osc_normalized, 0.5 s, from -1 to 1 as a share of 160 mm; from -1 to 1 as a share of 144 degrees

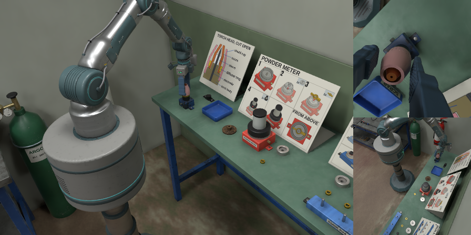R 626 184 95, 0 0 -100, 88 47 0, 56. Camera -317 -992 1006, 48 65 -59, 76 -64 -11

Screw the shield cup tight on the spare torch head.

[-0.121, 0.067, -0.002, 0.000, -0.003, 0.374, -0.24]
